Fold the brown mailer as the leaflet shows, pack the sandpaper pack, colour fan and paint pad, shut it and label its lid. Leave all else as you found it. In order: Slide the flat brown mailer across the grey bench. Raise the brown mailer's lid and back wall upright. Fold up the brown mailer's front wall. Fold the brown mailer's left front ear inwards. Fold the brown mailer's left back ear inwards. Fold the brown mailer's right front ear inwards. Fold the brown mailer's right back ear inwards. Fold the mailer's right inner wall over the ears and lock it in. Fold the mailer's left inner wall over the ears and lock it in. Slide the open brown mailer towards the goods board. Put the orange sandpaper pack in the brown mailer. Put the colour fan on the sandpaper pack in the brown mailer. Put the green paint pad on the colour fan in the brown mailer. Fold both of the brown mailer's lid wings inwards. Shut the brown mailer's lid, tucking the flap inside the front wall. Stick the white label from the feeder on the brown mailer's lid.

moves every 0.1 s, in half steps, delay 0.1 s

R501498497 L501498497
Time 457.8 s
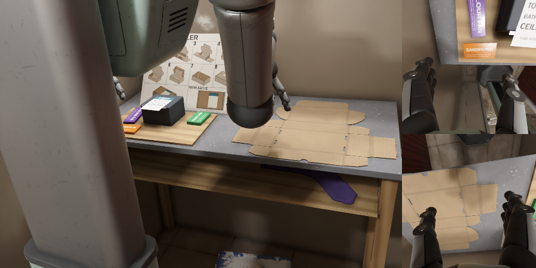C527 R541613518500600499410500544126t500425645i523574647m500574647r477574647e522575433 L411608562500600501590500457126t500576645i523426647m500426647r477426647e407578476

Lt500492504i500504502m500504502r500504502
Lt500462511i500514506m500514506r500514506
Lt500429507i500537510m500537510r500537510
Lt500404490i500558507m500558507r500558507
Lt500412476i500547504m500547504r500547504
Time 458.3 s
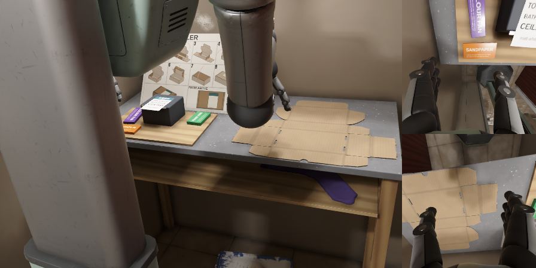C527 R541613518500600499410500544126t500425645i523574647m500574647r477574647e522575433 L411608562500600501590500457093t500549654i523439652m500439652r477439652e407578477

Li500528500m500528500r500528500
Lt500474486
Lt500490494i500509498m500516498r500509498
Lt500496496i500511491m500524490r500511491
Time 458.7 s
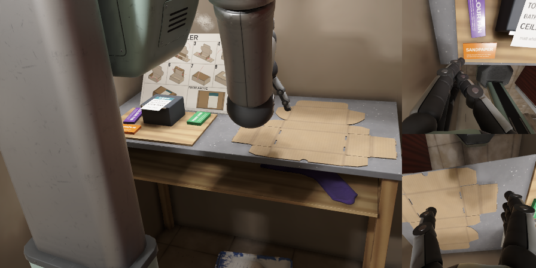C527 R541613518500600499410500544126t500425645i523574647m500574647r477574647e522575433 L411608562500600501590500457000t500480643i523483656m500470657r477483656e407578477

Lt500509500i500510473m500524473r500510473
Lt500514499i500503459m500517456r500503459
Lt500518500i500493463m500513457r500493463
Lt500519503m500518464
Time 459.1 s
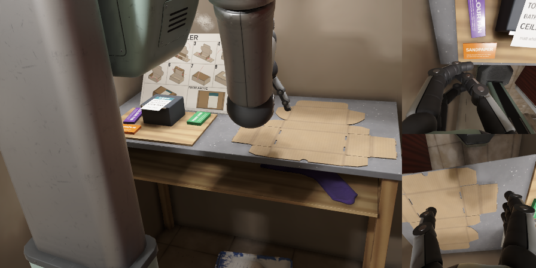C527 R541613518500600499410500544126t500425645i523574647m500574647r477574647e522575433 L411608562500600501590500457000t500483641i523499631m500472645r477499631e407578477

Lt500509500m500504486
Lt500506500i500496497m500499496r500496497
Lt500502500m500499498
Rt500507503i500496502m500496502r500496502 Li500499499r500499499
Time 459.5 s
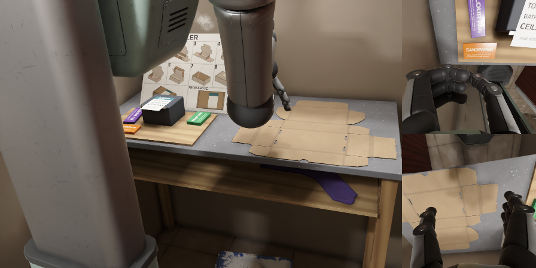C527 R541613518500600499410500544126t500425645i523574647m500574647r477574647e522575433 L411608562500600501590500457000t500499643i523490609m500487611r477490609e407578476

Rt500532510i500481507m500481507r500481507
Rt500566508i500458510m500458510r500458510 Lm500501499
Rt500592493i500446508m500446508r500446508 Lt500499500
Rt500593475i500450502m500450502r500450502 Lm500501499
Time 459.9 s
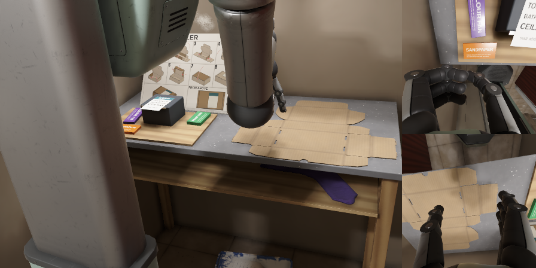C527 R541613518500600499410500544092t500448653i523558653m500558653r477558653e522575433 L411608562500600501590500457000t500501645i523489608m500488609r477489608e407578476

Rt500566473i500469499m500469499r500469499
Rt500531484i500489499m500489499r500489499
Rt500513492i500498499m500487498r500498499
Rt500507494i500495492m500476490r500495492
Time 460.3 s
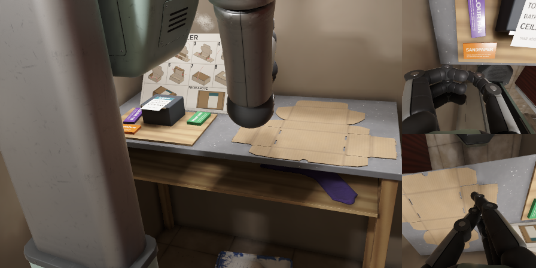C527 R541613518500600499410500544000t500518644i523512656m500529658r477512656e522575433 L411608562500600501590500457000t500500645i523489608m500488608r477489608e407578476

Rt500492500i500493475m500478472r500493475
Rt500485499i500499458m500482457r500499458
Rt500483500i500505463m500487459r500505463
Rt500484502i500509476m500486468r500509476
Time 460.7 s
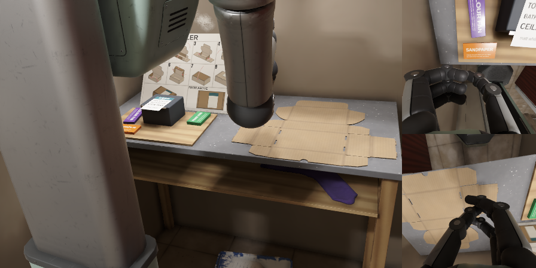C527 R541613518500600499410500544000t500517641i523502633m500528645r477502633e522575433 L411608562500600501590500457000t500500644i523489608m500488608r477489608e407578477

Rt500491500m500497486
Rt500494500i500504497m500501496r500504497
Rt500499498i500502499m500500496r500502499
R503496490506500498500t500498501m500499496 L512498491503510503500
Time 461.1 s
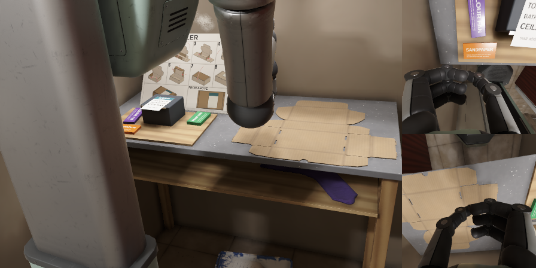C527 R541613518500600499410500544000t500501643i523510609m500514613r477510609e522575433 L411608562500600501590500457000t500500644i523489608m500488608r477489608e407578476

R510492481515502494500m500499497 L529500480505524507500
R513490473519504493500t500499502m500499498 L540500471506532510500
R514488471520504492500 L544500469506536510500
R513490473520504492500t500501501m500499499 L543500472506536510500
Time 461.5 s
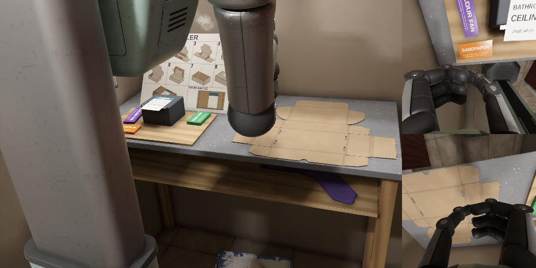C527 R542612515504600508411500546000t500499644i523511609m500513609r477511609e522578426 L416608559496600504582506444000t500500644i523489608m500488608r477489608e406580472

R512490476520502492500 L543502472506536510500
R514490475520502492500m500499500 L541502473506536510500
R513490473520504492500 L541502473506536509500
R513490473520504490500 L541502473506536509500
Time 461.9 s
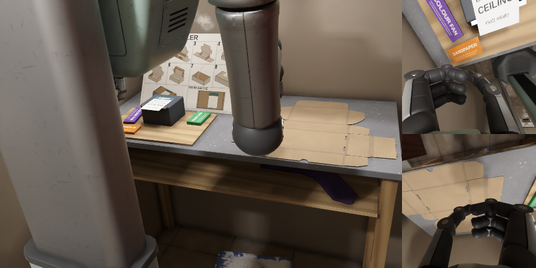C527 R545609510511597523412498547000t500500645i523511609m500512608r477511609e523582413 L425609554489599511563515424000t500500644i523489608m500488608r477489608e403581467

R513490473520504490500 L543502472506536510500
R513490473520502492500 L542502470506536510500
R513490473520502492500 L541502473506536509500
R513490473520504492500 L539502474506536509500
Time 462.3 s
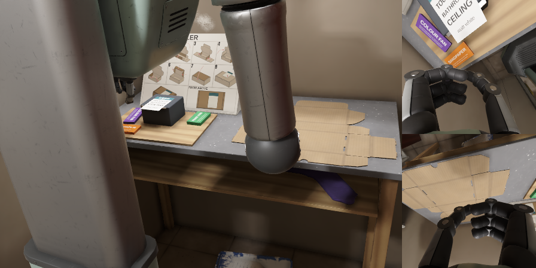C527 R548607505518591537413497549000t500500645i523511609m500511608r477511609e528583399 L435610548485597519538523411000t500500644i523489608m500488608r477489608e399581464

R513490473520504492500 L540502471506536510500
R513490473522504491500 L541502473506536510500
R512490476522502491500 L541504473506536509500
R512492476520502492500 L539502474506536509500
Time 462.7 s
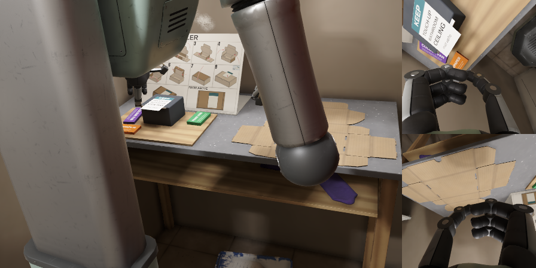C527 R551605500525583550414495551000t500500645i523511609m500511608r477511609e542579384 L444610543484595528510530405000t500500644i523489608m500488608r477489608e394580464

R508490477520502492500 L539502474506536510500
R510492477519502493500 L539502474506536510500
R512494476519502493500 L539502474506536509500
R507494480512502493500e550460512 L537502474506534509500
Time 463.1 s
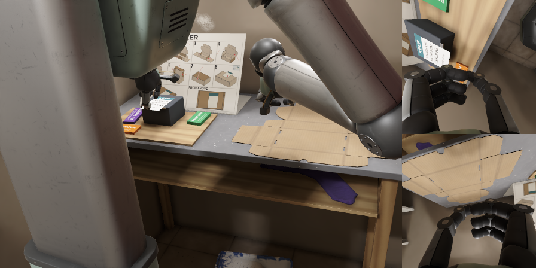C527 R554603496531573561415493552000t500500645i523511609m500511608r477511609e570563378 L453611537485592537481534408000t500500644i523489608m500488608r477489608e389578467

R502496488505502496500e522484511 L536502472504536511500
L536504472504536511500
L539504474506536509500
L540502475506536509500
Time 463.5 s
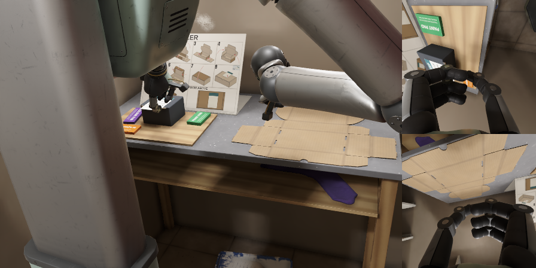C527 R555602493534568565415492552000t500500645i523511609m500511608r477511609e576558379 L462612532489589544454535418000t500500644i523489608m500488608r477489608e387576472

L537502474506536509500
R499498498 L537502474506536510500
L539502474504536511500
L539502474504536511500
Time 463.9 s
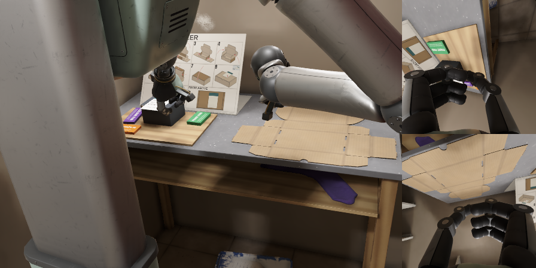C527 R555602493534568565415492552000t500500645i523511609m500511608r477511609e576558379 L471612527495586551431534436000t500500644i523489608m500488608r477489608e387574480

L539502474506536509500
L537502474506536509500
L537502474504536511500
L537502474504536511500
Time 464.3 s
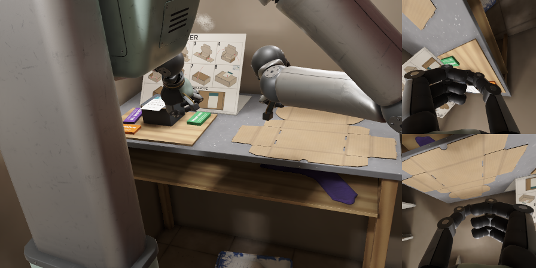C527 R555602493534568565415492552000t500500645i523511609m500511608r477511609e577558379 L480613521503583555414531459000t500500644i523489608m500488608r477489608e391572486

L536502477506534509500
L524502484504524505500
hold
hold
